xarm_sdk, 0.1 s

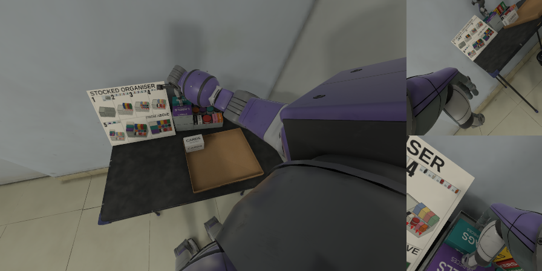R 624 -280 920, 0 -2 -100, 88 -48 1, 39, tips 16 9 124, 15 84 125, 7 43 73, -10 40 65. L 176 455 881, 27 3 -96, -81 54 -21, 40, tips 15 -19 124, 24 -74 125, 6 -75 125, -10 -40 66. Base. Head -35 55. Camera 72 -41 1417, 47 -33 -82, -57 -82 0
right.set_servo_cartesian([623.7, -279.5, 919.5, 179.5, 1.2, 61.5])
right.set_gripper_position(348)
right.move_thumb(15.6, 9.4, 124.2)
right.move_index(14.6, 84.0, 125.4)
right.move_middle(6.6, 43.4, 73.3)
right.move_ring(-9.9, 39.9, 65.3)
left.set_servo_cartesian([176.2, 455.4, 881.1, -167.8, 9.9, -121.5])
left.set_gripper_position(356)
left.move_thumb(15.3, -19.4, 124.0)
left.move_index(23.9, -74.4, 125.0)
left.move_middle(6.2, -74.9, 125.0)
left.move_ring(-10.0, -40.1, 66.1)
base.move(0.0, 0.0, 0.0)
head.move(-34.9, 55.1)

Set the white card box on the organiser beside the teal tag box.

right.set_servo_cartesian([622.9, -279.0, 921.5, 179.5, 1.2, 61.5])
right.set_gripper_position(370)
right.move_thumb(14.6, 6.4, 124.2)
right.move_index(14.6, 87.0, 125.4)
right.move_middle(6.6, 43.3, 73.7)
right.move_ring(-9.9, 39.8, 65.9)
left.set_gripper_position(355)
left.move_thumb(15.2, -19.5, 124.0)
left.move_index(23.9, -74.3, 124.9)
left.move_middle(6.2, -75.2, 125.0)
left.move_ring(-10.0, -40.0, 66.2)
base.move(-0.2, 0.0, 0.0)
